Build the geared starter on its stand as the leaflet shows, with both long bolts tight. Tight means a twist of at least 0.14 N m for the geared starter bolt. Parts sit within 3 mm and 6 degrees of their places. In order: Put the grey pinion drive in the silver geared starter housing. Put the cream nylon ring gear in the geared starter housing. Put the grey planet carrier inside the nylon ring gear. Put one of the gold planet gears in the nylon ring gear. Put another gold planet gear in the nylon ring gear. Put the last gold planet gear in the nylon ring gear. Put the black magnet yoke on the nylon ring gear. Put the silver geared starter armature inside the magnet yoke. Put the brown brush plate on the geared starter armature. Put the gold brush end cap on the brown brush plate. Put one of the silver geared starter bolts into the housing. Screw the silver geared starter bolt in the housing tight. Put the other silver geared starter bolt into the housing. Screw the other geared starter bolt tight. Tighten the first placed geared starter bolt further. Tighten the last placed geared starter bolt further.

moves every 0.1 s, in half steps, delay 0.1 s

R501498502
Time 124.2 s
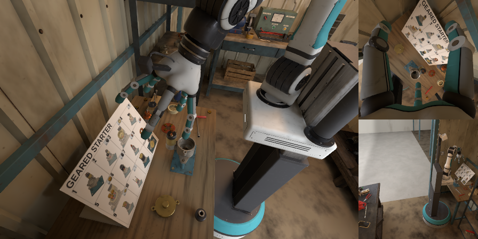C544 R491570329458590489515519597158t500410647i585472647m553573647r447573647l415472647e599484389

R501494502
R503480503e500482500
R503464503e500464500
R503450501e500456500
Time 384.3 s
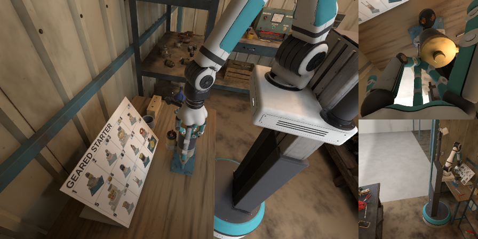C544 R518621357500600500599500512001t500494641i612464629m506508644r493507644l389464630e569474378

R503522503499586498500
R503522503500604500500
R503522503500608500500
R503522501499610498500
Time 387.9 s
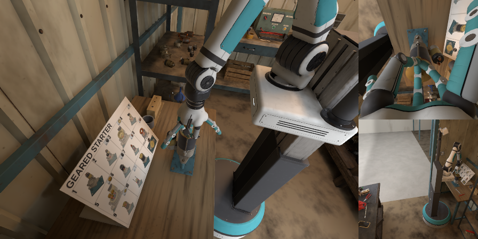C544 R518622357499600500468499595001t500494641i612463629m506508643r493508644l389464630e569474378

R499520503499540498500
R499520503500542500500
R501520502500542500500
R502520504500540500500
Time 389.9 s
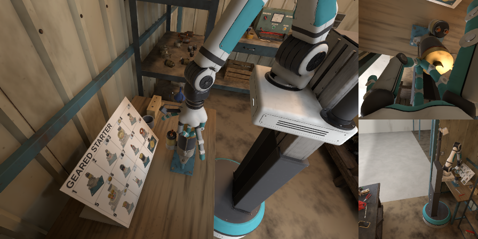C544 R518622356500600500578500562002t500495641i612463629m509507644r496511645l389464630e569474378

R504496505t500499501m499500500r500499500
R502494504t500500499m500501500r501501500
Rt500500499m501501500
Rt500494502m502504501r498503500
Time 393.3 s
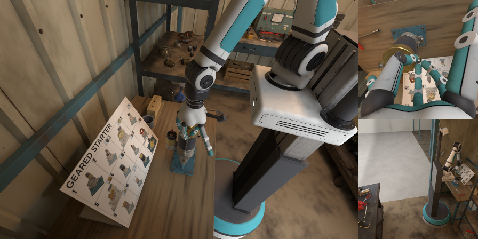C544 R518621357500600500405500469011t500487646i613463629m508511647r492511647l387464629e570473379

R501504502498500501500t500514491i497501503m491487491r509488491l506501505
Rt500516488i493502506m489486489r510486489
R501502502t500512492i493502506m492490492r507491493l506502505
Rt500505497i494502505m494493495r504497497l506502505
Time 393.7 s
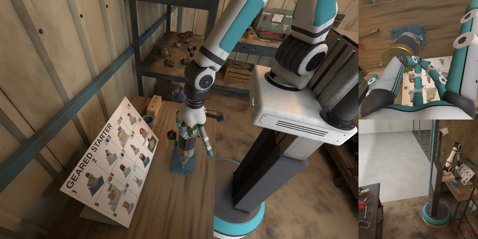C544 R518621357500600500405500469001t500492644i610464632m507508646r494506645l391465633e570473379

Rr504497497l506502505
Rt500505497r505496496l505502504
Rm494493495r506495496l502501501
Rt500506496m493493494
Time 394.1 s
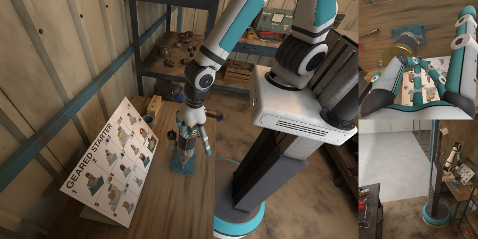C544 R518621357500600500405500469000t500494643i604466637m506507645r494505644l398467638e570473379

Rt500507496m493492494r506494495l501500500
Rt500508495i505498495l494498494
Rr507494495l491497493
Ri505498495l490497491
Ri505499495
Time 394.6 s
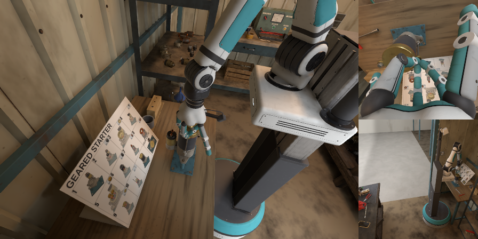C544 R518621357500600500405500469000t500494643i607465634m506507645r494505644l395466635e570473379

Rl497499497
hold
hold
hold
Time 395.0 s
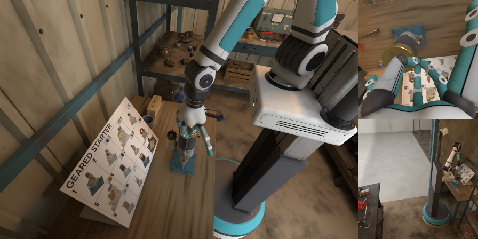C544 R518621357500600500405500469000t500494643i611464629m506507645r494505644l389464629e570473379

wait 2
R503514501
R503522501500504500500
R503524501500518500500
R501522502500532500500
R501522502500540500500t500507496
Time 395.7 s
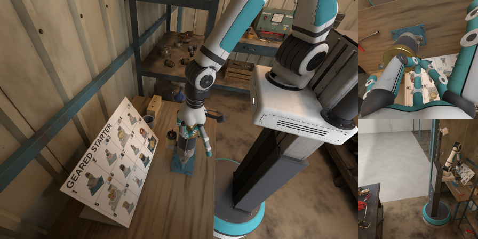C544 R518621357499600500403499477000t500494642i611464629m507507645r494505644l389464629e569474378

R503522501500542500500
R502522499500542500500
R502522499500542500500
R500522500500540500500
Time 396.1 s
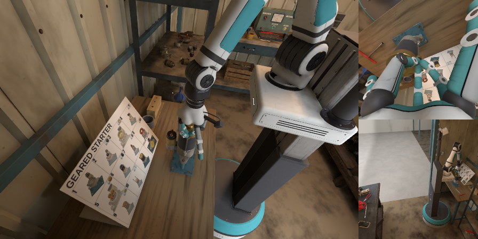C544 R518621357499600500400499506000t500494642i611464629m508506645r495506644l389464629e569474379

R500522500499540498500
R500522500499542498500
R499522498500542500500
R499522498500542500500
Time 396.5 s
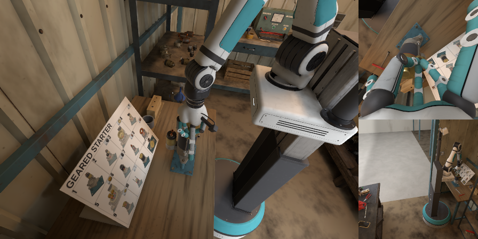C544 R518621357500600500406500534000t500494642i611464629m509505645r496506644l389464629e569474379

R499522498500542500500
R500522500500542500500
R500522500500540500500
R500522500500542500500
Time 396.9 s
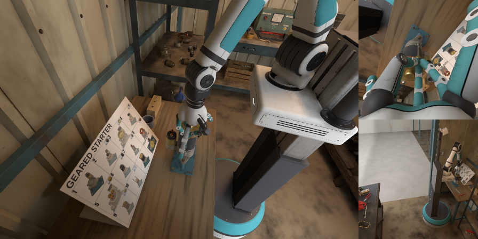C544 R518621357499600500420500560000t500495641i611464629m508504645r496507644l389464629e569474379

R500522500500542500500
R498522501500542500500
R498522501502542499500
R498522501501540497500
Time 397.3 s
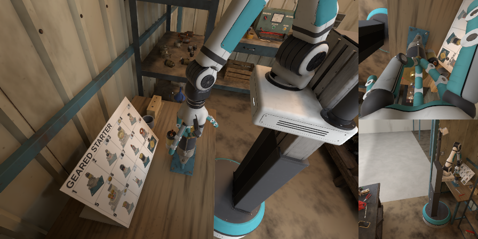C544 R518621357499600500441500581000t500495641i611464629m509504645r497507644l389464629e569473379

R499522503499540498500
R499524503500542500500
R499524503500542500500
R499524503500542500500
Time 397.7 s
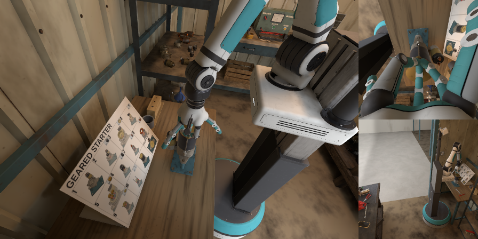C544 R518621356500600500466500594000t500495641i611464629m510504645r498508644l389464629e569474378

R499524503500542500500
R497524503500542500500
R500522504499542498500
R500522504499540498500
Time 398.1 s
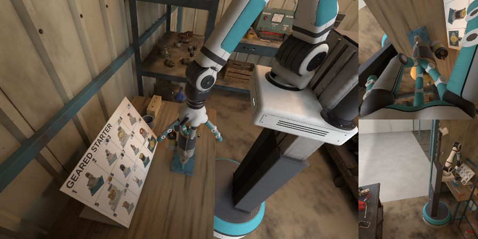C544 R518621356499600500496500600000t500495641i611464629m509503644r498510644l389464629e569474378

R500522504502540499500
R502522504502542499500
R502522504499542498500
R500522506499542498500
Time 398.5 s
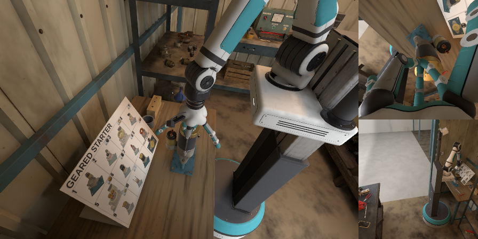C544 R518621356500600500528500596000t500496641i611464629m509503644r499511644l389464629e569474378

R502522506500542500500
R502522506500540500500
R502522506499540498500
R502522506499542498500
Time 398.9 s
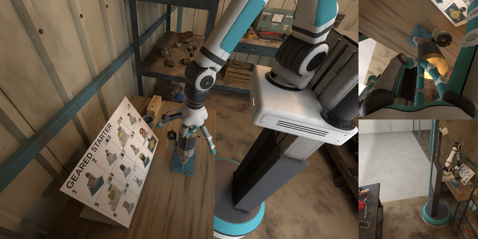C544 R518621356499600500551500586001t500496640i611464629m510503644r501512644l389464629e569474378

R502522506502542499500
R503522507502542499500
R504522505499538498500
R504522505499524498500
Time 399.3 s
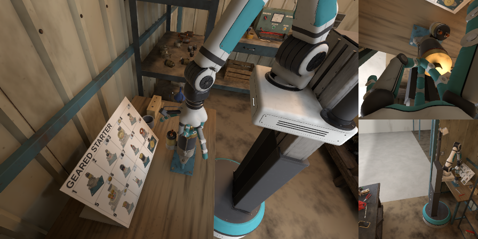C544 R517621356499600500574500567001t500496640i611464629m509502644r501512644l389464629e569474378

hold
hold
R506508504t500503498m493497496r500490496
R506496504t500501500m497499499r500497499
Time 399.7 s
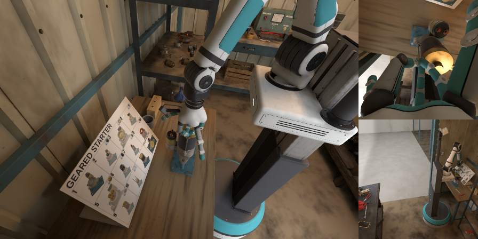C544 R517621356500600500578500562001t500496640i611464629m509502644r501512644l389464629e569474378

R504496505t500500499m500501500r500501500
R503496503500502500500t500496501m502505501r497502501
Rt500490503i501500500m502509501r493504501l499500500
Rt500490504i500500501m502509501r493503501l500500501
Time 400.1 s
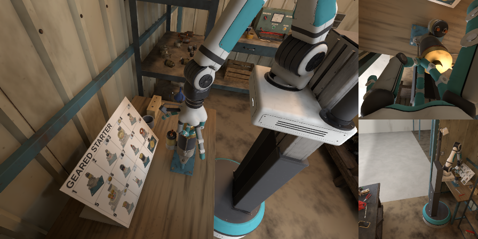C544 R518621357500600500579499562005t500493641i612464629m511505645r499513645l389464629e570473379

Rt500492504i500500501m500508502r493501502l500500501
Ri500499500r495500501l499500500
Rt500498502
Rt500499501m499501500
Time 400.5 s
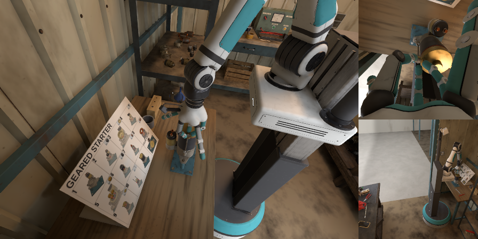C544 R518621357500600500579499562018t500483646i612463630m511514646r491514646l387463629e570473379

Rt500499500
R503500501500494500500
R503500501500458500500
R503500501500418500500
R503498503500400500500
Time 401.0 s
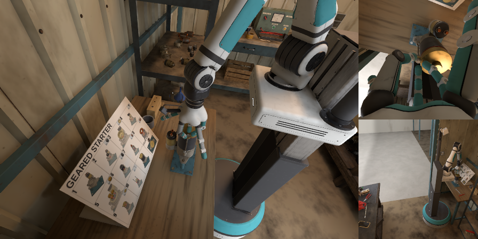C544 R518621357500600501570499571019t500482646i612463629m510514646r490514646l388464630e570473379

R503498503500396500500
R501498502498396501500
R501500502498396501500
R501500502500396500500
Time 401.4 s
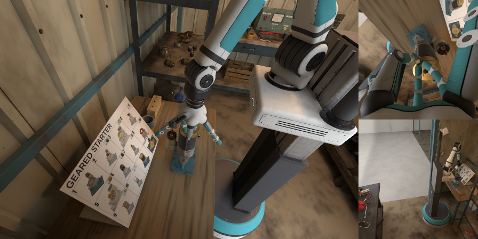C544 R518621357500600500501500600019t500482646i613463629m510514646r490514646l388464630e570473379

R503498501500396500500
R503498501500396500500
R503498501500396500500
R503500501500396500500
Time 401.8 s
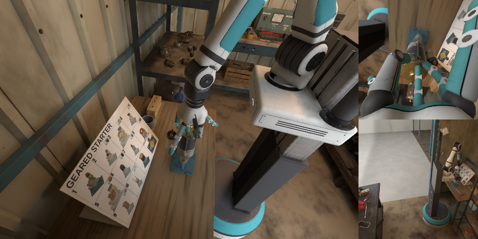C544 R518621357500600500424500565019t500482646i613463629m510514646r490514646l388464630e570473379

R501500502500396500500
R501498502500396500500
R503498501500396500500
R503498501500396500500
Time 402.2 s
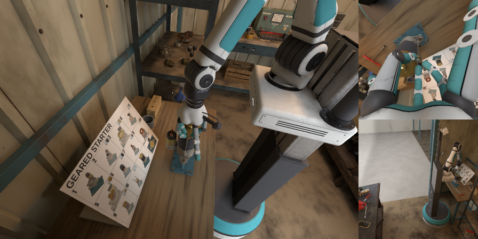C544 R518621357500600500400500502019t500482646i613463629m510514646r490514646l388464630e570473379

R503498501500396500500
R501498502500398500500
R502500504500398500500
R503500503500396500500
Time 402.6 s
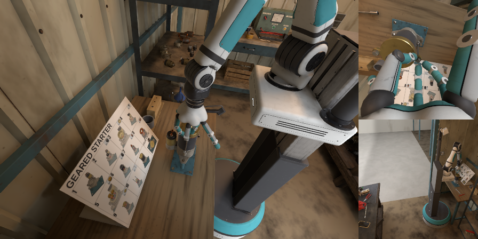C544 R518621357500600500428500431019t500482646i613463629m510514646r490514646l388464630e570473379

R503498501500396500500
R503498501500396500500
R503498501500396500500
R503498501500396500500
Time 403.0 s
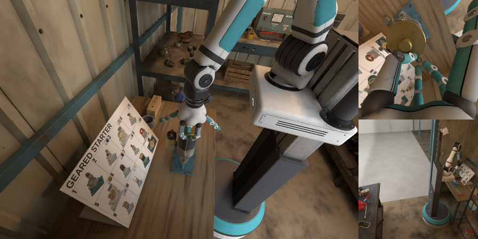C544 R518621357500600500497500400019t500482646i613463629m510514646r490514646l388464630e570473379

R503498501498396501500
R503498501498396501500
R502498504501396502500
R501498502501396502500
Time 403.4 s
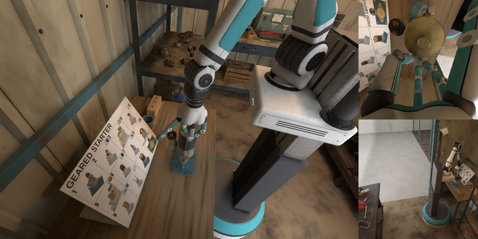C544 R518621357501600499568499427019t500482646i613463629m510514646r490514646l388464630e570473379

R503500501500396500500
R503500501500398500500
R503498501500424500500
R503498501500464500500
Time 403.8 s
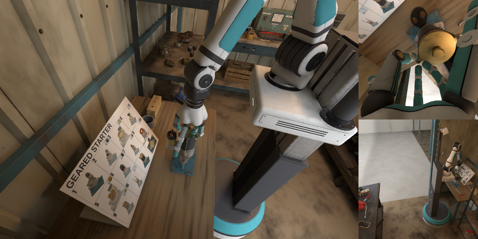C544 R518621357500600500600500496019t500482646i613463629m510514646r490514646l388464630e570473379

hold
hold
R503494503
R503478503500502500500
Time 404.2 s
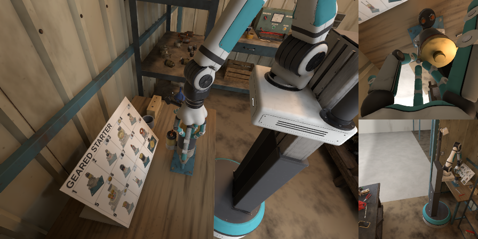C544 R518621357501600500599499512019t500482646i613463629m510514646r490514646l388464630e570473379

R504462509500504500500
R508460542500512500500
R515466578500522500500
R519486600500526500500
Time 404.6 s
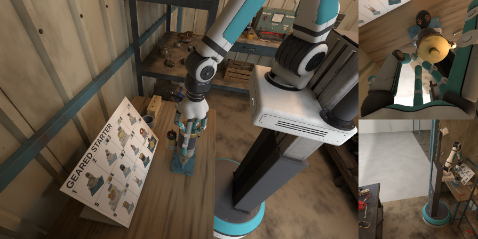C544 R518615360501600500600499508019t500482646i612463629m510514646r490514646l388464630e575470382

R519508600500526500500
R513526570500520500500
R508534536502512499500
R505536513
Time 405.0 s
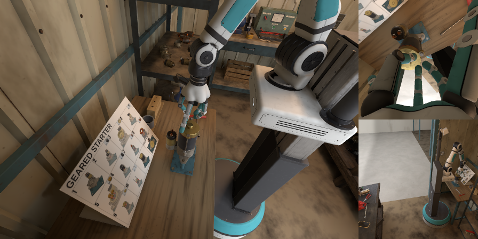C544 R522615379500600499599499490019t500482646i613463629m510514646r490514646l388464630e578468390

R502530504l499499499
R503518501
hold
R503502503
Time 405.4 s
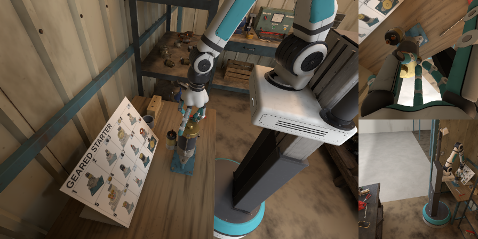C544 R522621380501600500599499488018t500482646i613463629m510514646r491513645l388463630e572471389

Rr498502502
Rt500501500m499499500r499502502
Rt500504501m498497501r501499502
Rt500504500
Rt500505500m497496500r502498501
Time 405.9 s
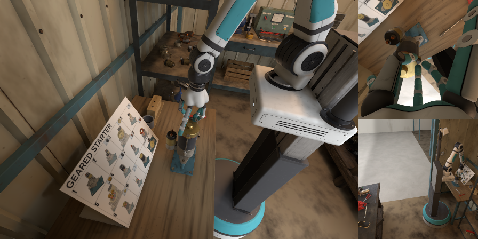C544 R522621381501600500599499488015t500484647i613463629m509513647r491512646l387463629e572471389

Rt500505500m497496500r502498501
Rm497497499r502498501
Rt500505497i499501501m497495497r502499499l501500501
Rt500512491i495502505m493490492r506493494l503501503
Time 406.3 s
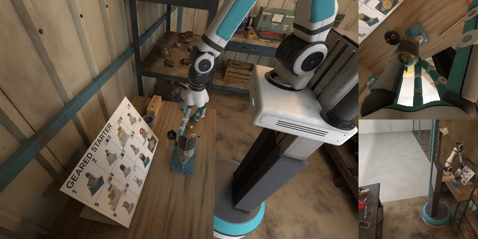C544 R522621381501600500599499488008t500488648i612463629m507510648r493509646l387463629e572471389

Rt500514490i494502505m492488491r507491493l507502506
Rt500515490i494502505m491488491r508491493l508503507
Rt500520485i494502505m488483486r511486488
Rt500523482i494502505m486481483r513484486l506502505
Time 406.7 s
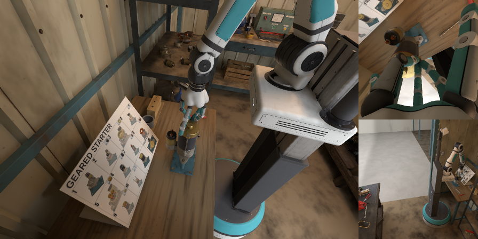C544 R522622381501600500599499488005t500490645i606465635m507509646r493508644l394465635e572471389

Rt500523482i494502504m485480482l506502505
Rt500516488i494502504m486483485
Rt500517487i496502503l502501501
Ri505499495m486484485l494498495
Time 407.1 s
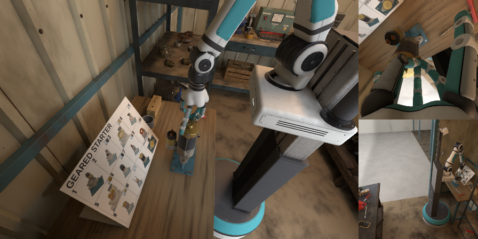C544 R522621381501600500599499488000t500496641i599468640m506505644r493506643l400468640e573471389

Ri506498495r513486487l494498495
Ri507498494l495498495
Ri510497492l494498495
Rl493498493
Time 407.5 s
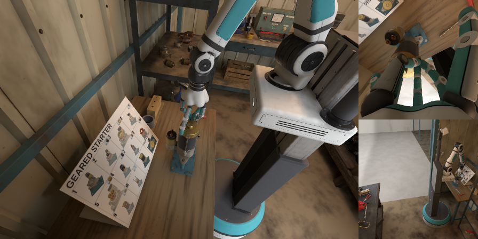C544 R522621381501600500599499488000t500496641i605466635m506505644r493506643l395466635e573471389

hold
hold
Rt500518486
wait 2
R503506501
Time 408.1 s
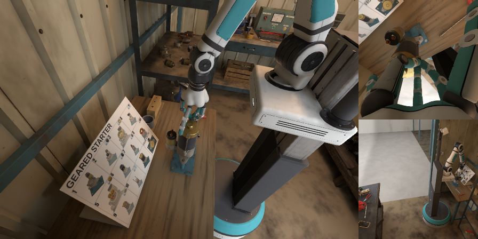C544 R522621381501600500599499488000t500496642i611464630m506505644r493506643l390464630e573471389

R503508501500506500500
R503508501500544500500
R503508501500584500500
R501508502500602500500
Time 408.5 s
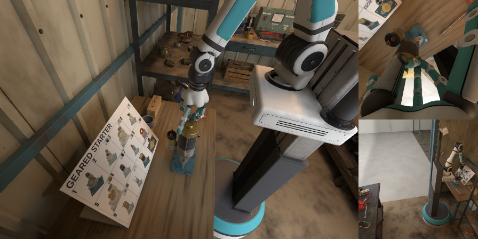C544 R522621381500600500597500475000t500495642i611464630m506505644r493506643l390464630e573471389

R501508502500606500500
R501508502498606501500
R501508502498606501500
R501508502500606500500
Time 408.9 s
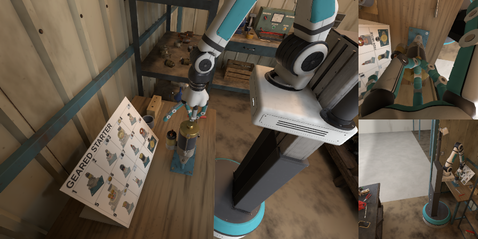C544 R522621381500600500552500415000t500496642i611464630m506505644r494506643l390465630e573471389

R500508500500606500500
R500508500500606500500
R501508502500606500500
R501508502500606500500
